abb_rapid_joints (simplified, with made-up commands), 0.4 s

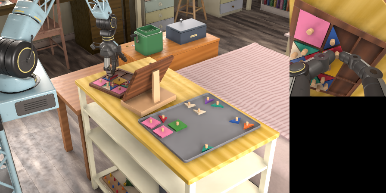R joints -39 47 -1 106 0 27 -8, 556 394 60, 1 -1 -100, 69 73 0, 5, tips 0 -17 177, 30 126 156, 0 12 179, -30 126 156. Torso joints 575. Base. Camera -34 -1352 983, 35 79 -51, 90 -43 -4
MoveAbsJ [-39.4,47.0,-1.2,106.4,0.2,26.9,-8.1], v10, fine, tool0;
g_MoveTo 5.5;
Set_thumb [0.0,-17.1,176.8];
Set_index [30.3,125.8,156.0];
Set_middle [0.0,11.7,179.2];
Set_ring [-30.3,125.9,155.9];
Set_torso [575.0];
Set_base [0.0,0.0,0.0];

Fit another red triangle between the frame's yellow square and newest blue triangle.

MoveAbsJ [-40.2,48.3,-1.8,106.0,-0.1,26.3,-7.3], v40, fine, tool0;
g_MoveTo 0.0;
Set_thumb [0.0,-9.8,174.0];
Set_index [30.3,127.6,154.1];
Set_middle [0.0,-0.4,174.2];
Set_ring [-30.3,128.3,153.2];
